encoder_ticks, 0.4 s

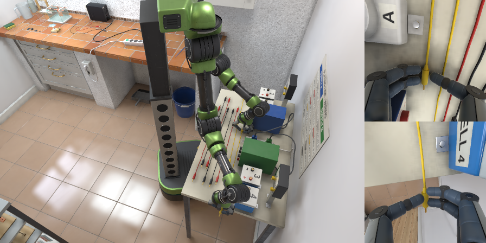R joints 79 13 74 -28 -108 -55, 126 -657 20, 8 -5 -100, 88 -46 10, 4, tips 0 -10 127, 12 11 130, -12 10 130. L joints -51 33 40 17 -109 26, 361 -178 0, 0 1 -100, -90 43 1, 15, tips 0 17 129, 12 -16 131, -12 -16 131. Torso joints 776. Base. Camera -62 -1065 1180, 4 65 -76, 99 -10 -4
2949,2201,2893,1732,815,1418,4,0,-10,127,12,11,130,-12,10,130,1464,2418,2504,2241,806,2345,15,0,17,129,12,-16,131,-12,-16,131,776,0,0,2048

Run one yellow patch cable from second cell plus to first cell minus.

2948,2202,2890,1732,815,1419,0,0,-1,122,12,0,124,-12,1,125,1466,2437,2456,2238,833,2335,8,0,13,129,12,-11,130,-12,-11,131,776,0,0,2048
